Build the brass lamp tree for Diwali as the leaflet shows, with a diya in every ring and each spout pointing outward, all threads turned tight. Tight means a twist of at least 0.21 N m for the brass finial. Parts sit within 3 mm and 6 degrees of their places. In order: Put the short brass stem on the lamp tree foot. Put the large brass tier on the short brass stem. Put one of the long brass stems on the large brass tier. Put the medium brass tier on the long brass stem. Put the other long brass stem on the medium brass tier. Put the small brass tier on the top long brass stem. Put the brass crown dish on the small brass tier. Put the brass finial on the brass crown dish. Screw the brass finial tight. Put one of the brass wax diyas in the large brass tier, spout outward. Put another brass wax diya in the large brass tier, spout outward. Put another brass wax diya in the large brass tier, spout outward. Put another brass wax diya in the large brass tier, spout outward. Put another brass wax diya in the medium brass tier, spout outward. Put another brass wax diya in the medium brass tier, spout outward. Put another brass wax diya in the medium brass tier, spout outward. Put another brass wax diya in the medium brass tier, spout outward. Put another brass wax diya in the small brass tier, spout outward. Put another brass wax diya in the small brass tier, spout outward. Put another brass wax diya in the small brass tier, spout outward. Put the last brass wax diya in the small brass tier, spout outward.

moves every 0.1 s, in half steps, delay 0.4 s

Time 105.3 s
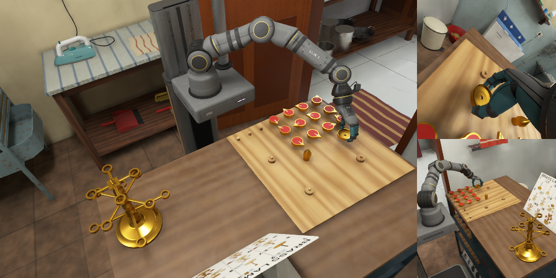C545 R602696424500600500515500401047t513509604i518569605m504570605e534617489

R367454431502512501500
R366452435500512500500
R364450439500512500500
R364450441500512500500
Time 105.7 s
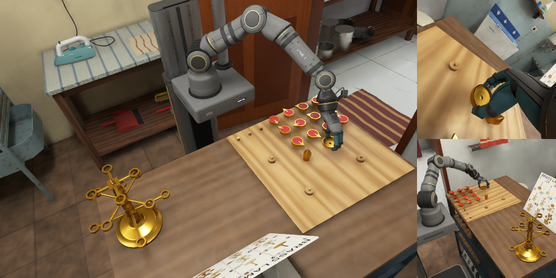C545 R583690411500600500510500401047t513509604i518569605m504570605e528606486

R363448442502514501500
R363448445500514500500
R363448445500514500500t502514499i499492500
R364448448500512500500
